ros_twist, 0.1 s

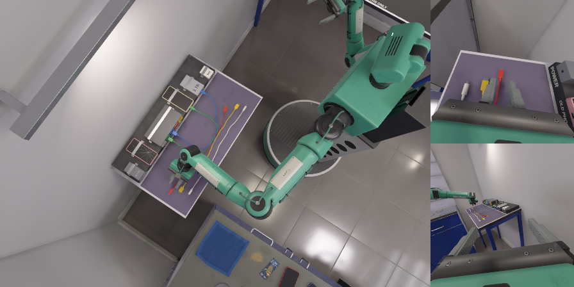R 440 -225 1055, 40 92 -7, 92 -40 -2, 110. L 416 828 901, -8 73 -67, 99 11 0, 28. Base. Camera 243 712 2238, 11 -12 -99, -75 -66 -1

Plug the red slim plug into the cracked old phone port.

right_twist: {linear: {x: 0.000, y: 0.000, z: 0.000}, angular: {x: 0.00, y: 0.00, z: 0.00}}
right_gripper: {position: 0.110}
left_twist: {linear: {x: -0.002, y: 0.002, z: -0.004}, angular: {x: 0.00, y: 0.00, z: 0.00}}
left_gripper: {position: 0.028}
cmd_vel: {linear: {x: 0.000, y: 0.000}, angular: {z: 0.00}}
